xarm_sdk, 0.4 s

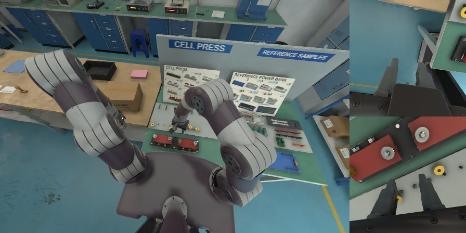R 343 35 934, 0 0 -100, 27 96 0, 40. L 281 393 992, 0 0 -100, -3 -100 0, 35. Base. Camera 10 14 1639, 52 9 -85, 16 -99 0
right.set_servo_cartesian([343.1, 34.8, 933.6, 179.8, -0.1, 164.1])
right.set_gripper_position(360)
left.set_servo_cartesian([281.3, 393.4, 991.5, -179.8, -0.2, -1.5])
left.set_gripper_position(314)
base.move(0.0, 0.0, 0.0)

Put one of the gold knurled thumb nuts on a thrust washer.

right.set_servo_cartesian([370.4, 7.9, 914.1, 180.0, 0.0, 210.6])
left.set_servo_cartesian([281.1, 393.0, 991.7, -179.7, -0.1, -1.5])
base.move(-0.1, 0.1, 0.0)
